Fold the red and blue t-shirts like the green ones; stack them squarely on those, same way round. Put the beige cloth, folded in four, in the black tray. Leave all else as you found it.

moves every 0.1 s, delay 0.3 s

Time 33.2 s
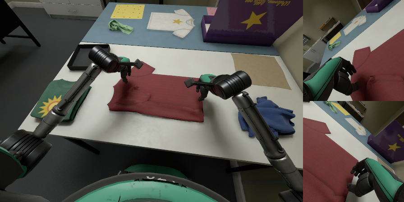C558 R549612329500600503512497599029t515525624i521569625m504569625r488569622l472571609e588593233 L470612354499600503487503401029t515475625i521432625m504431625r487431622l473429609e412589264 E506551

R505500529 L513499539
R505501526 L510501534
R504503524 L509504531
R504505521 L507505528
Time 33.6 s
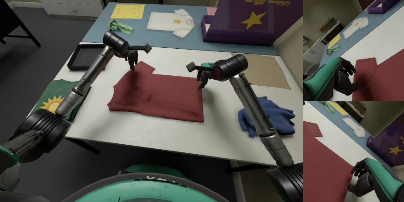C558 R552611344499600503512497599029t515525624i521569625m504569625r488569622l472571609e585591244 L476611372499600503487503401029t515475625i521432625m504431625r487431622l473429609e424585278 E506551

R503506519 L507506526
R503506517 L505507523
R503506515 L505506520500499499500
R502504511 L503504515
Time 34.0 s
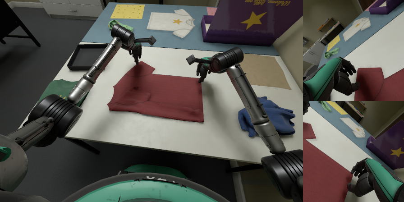C558 R554613353499600503512497599029t515525624i521569625m504569625r488569622l472571609e583589251 L480612384499600503487503401029t515475625i521432625m504431625r487431622l473429609e433579286 E506551

hold
hold
hold
hold
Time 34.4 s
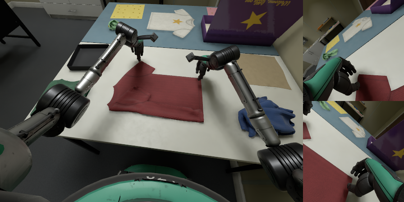C558 R555615359499600503512497599029t515525624i521569625m504569625r488569622l472571609e581588255 L482615392500600502488502401029t515475625i521432625m504431625r487431622l473429609e439574291 E506551

R501502500t500503500i500497500m500498500r500497500l500497500 L500503501t500497500i500502500m500502500r500503500l500503500
R502505501t500504499i500498499m501500500 L500506502t500496499i500501500m500501500
R502507500t501512498i500494499m500498500 L500508502t501489497i500504499m500502499
R501508500t500501500i500499500m500501500 L500508502t500499500i500499500m501500500
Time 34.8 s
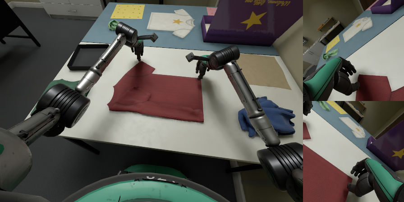C558 R555615359499600503512497599028t515525624i521568625m504568625r488568622l472571609e581588255 L482615392500600503488503401028t515475625i521432625m504431625r487431622l473429609e440574291 E506551

R501510499t501506499i500497500m500498500 L500510501t500494499i500503500m500502500
R501511500t500495501i500501500 L500511501t501490497i500505499m500503499
R501511500t500502500i500499500m500499500 L500512501t500503501i500500501m500501501
R501510500t499496501i500502500m500499500 L500511501i500498501m500500501
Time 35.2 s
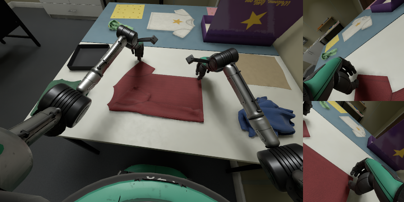C558 R556618359500600503512497599020t515532623i521565625m504568625r488566622l472568609e581589255 L482618393500600503488503401021t516469623i521434625m504433625r487434622l473432609e441574291 E506551

R500510499i500501501 L500510500
R500509500 L500509500
R500507500 L500508500
R500506500 L500507500
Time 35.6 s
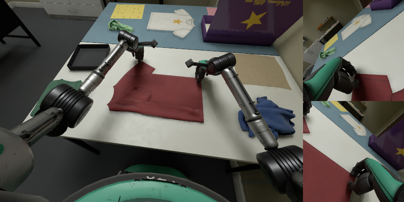C558 R556622359500600503512497599020t515530624i521565625m504566625r488566622l472568609e580589254 L482623393500600503488503401020t515470624i521434626m504434626r487434622l473432609e442574291 E506551

hold
Rt501499501 Lt500501500
Rt501498501
Lt500502500
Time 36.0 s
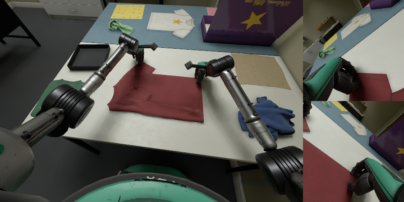C558 R556624360499600504512496599021t514529624i521565626m504566625r488566622l472568609e580590254 L482625394500600503488503401022t515471624i521434626m504434626r487434622l473432609e443575291 E506551

hold
Rt501504500i500494499m500496500r500494500l501494500 L500503500t500497501i500506500m500506500r500505500l500505500
R500505498 L500503499
R500504497i500495500m500496500r500494500l500494500 L500503498t500496500i500506499m500506499r500506500l500506500
R500504497t501504500i500496500m500496500r500494500l500494500 L499503497t500494500i500506500m500506500r500506500l500506500
R500504498t501503500i500496500m500496500r500494500l500494500 L499503497t500494500i500505500m500505500r500506500l500506500
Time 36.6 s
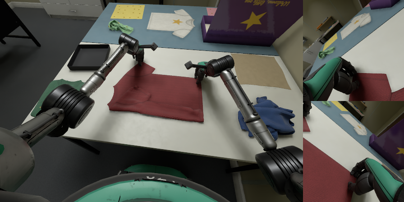C558 R556624360499600503512497599016t514531624i521561625m504563625r488562622l473564609e580590254 L482625393500600503488503401016t515470625i521438626m504438626r487437622l472435609e442575291 E506551

R500504498t500503500i500495500m500496500r500494500l500494500e504499498 L499503497i500505500m500505500r500506500l500506500
R500504497t500504500i500496500m500496500r500494500l500494500 L499503498t500494500i500506500m500506500r500506500l500506500
R500504497i500495500m500496500r500494500l500494500 L499503498t500494500i500506500m500505500r500506500l500506500
Rt500504500i500495500m500496500r500494499l500494500 L499503498t500494500i500507499m500505500r500506500l500506500
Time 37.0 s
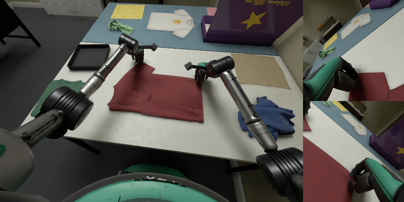C558 R556624359499600503512497599009t515534624i521557625m504559625r487556622l472558610e580590253 L482625392500600503488503401006t514465625i521444626m504444626r487443622l472442610e442576290 E506551

Rt500504500i500495499m500495500 Lt501493499i500506498m500505499r500505499l501505500
Ri500494498m500495500 Lt501493499
Rt500502500i500494498m500495500r500499500 Lt501492497i500505499m500502499
Rt501501500i500499500m500494500 Lt503480492i499511496m500505497
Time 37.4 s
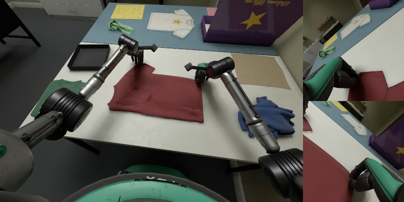C558 R556624358499600504512496599001t515538624i521553626m504554625r487548621l472550610e581590252 L482625391500600503488503401000t514459625i521451625m504450626r487452622l472450610e441577290 E506551

Rt501507498i499497499m500497499 Lt504470485i498517492m501508495
R500503498t502520493i498490496m500495497 L499500499t505467484i497518492m501509495
R500500497t504531486i498484493m501492495 L499495498t506469484
R501496497t505534484i498482492m501490495 L499490496t506471485
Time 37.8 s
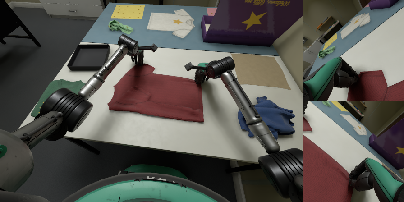C558 R556624358499600504512496599000t515537625i522552626m504550626r487547621l472549610e581590252 L482625391500600503488503401000t513456624i522452625m504451625r487453621l473451610e441577289 E506551

R500493497 L499486494
R500491496501500499500 L499484492501500500500
R499491495503500499500m501490494 L499483490e488503496
R499492494504500499500t504525487 L498482488502500500500
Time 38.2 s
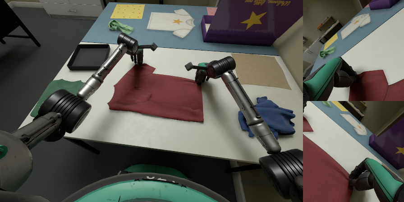C558 R556623357499600503512497599000t514541624i522551626m504551626r487547621l472549610e582590251 L481623390500600503488503401000t512453623i522453625m503451626r487453621l473451610e440577288 E506551

R499493494505500500500 L499482486504501500500t503503501i499499500m501499499r500498500l500499500
R500493493505500500500 L498482484505500499500i499497501m501499500r500496500l500496500
R500493492506500499500 L498482482505500499500
R499494492506500499500 L498482480505500499500t503488495i499507497m500504498
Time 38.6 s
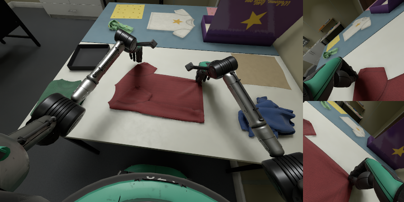C558 R555619355501600508512492599000t514547622i523549625m503552626r487547621l472549610e583591248 L481615385500600507488507401000t513454624i522451625m503450626r487453621l473451610e434580285 E506551

R499494492506500499500 L498483479505500500500t502492498i500505498m500503499
R499495493506500500500 L497484479506500500500t502497499i500502499m500501499
R499495492506500499500 L497485479506500499500t502499499i500501499
R499495493506500499500 L498486479506500499500t501500499
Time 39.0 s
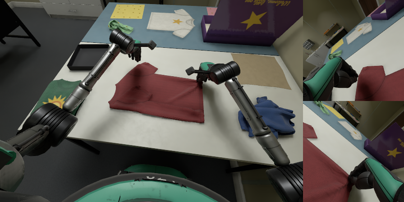C558 R555617352501599516512484598000t514547622i523549625m503552626r487547621l472549610e585592244 L480609379501599513488513402000t513455624i521449626m504449626r487449621l473448610e429583281 E506551

R499495493505500499500 L498487479506500499500t501498499i500502499
R499496493505500500500 L497489480506500500500t501497499
R499497493505500500500 L497490480505501500500
R499498494505500499500 L498491481505500499500
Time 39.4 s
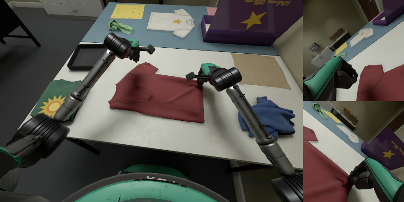C558 R555615350503597524512476596000t514547622i523549625m502552626r487547621l472549610e586593239 L479602370502597522488522403000t513457624i521449625m504449625r487449621l473447610e423587275 E506551

R499497495504500499500 L498492483505500499500
R500498495503500500500 L498494485504500500500
R500498496503500500500 L498494487503500500500
R500499497503500500500 L500496490502500500500
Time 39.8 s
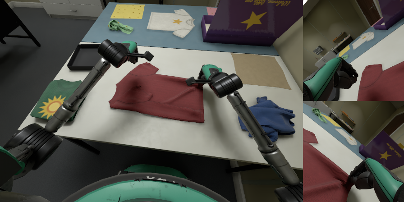C558 R554614347503595530512469595000t514547622i523549625m502552626r487547621l472549610e587593234 L478598363504595530489530405000t513456623i522448625m504449625r487449621l473447610e418589268 E506551

L500498495
hold
Lt501498499
hold
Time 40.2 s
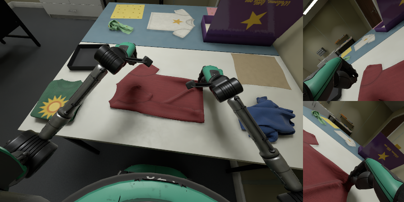C558 R554613346503594534512466593000t514547622i523549625m502552626r487547621l472549610e587594231 L478596358504594534488534407000t513456623i522448625m504449625r487449621l473447610e416590264 E506551

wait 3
L502501506499500500500t501498499i500501500l500499500
L504502512498500500500t501505500i501495501m500495500r500495501l499495500e505496512
L506503516497500500500t500515501i502486502m500490501r500486501l498488500
L507503518496500500500t500521501i502482501m500479503r500482501l499483500
